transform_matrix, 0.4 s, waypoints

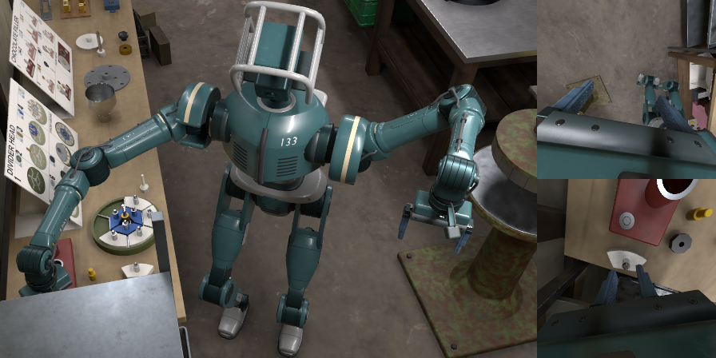R 589 -406 84, 0 0 -100, -89 45 0, 33. L 354 434 414, 0 0 -100, 0 -100 0, 110. Base. Camera 1212 272 1426, -66 -16 -73, -28 96 4
right matrix: -0.448 -0.894 -0.002 0.589 -0.894 0.448 0.000 -0.406 0.002 0.002 -1.000 0.084; gripper: 0.033
left matrix: 1.000 0.000 0.001 0.354 0.000 -1.000 0.000 0.434 0.001 0.000 -1.000 0.414; gripper: 0.110
base: 0.000 0.000 0.000

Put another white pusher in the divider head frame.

right matrix: -0.447 -0.895 0.003 0.591 -0.895 0.447 -0.011 -0.404 0.008 -0.008 -1.000 0.039
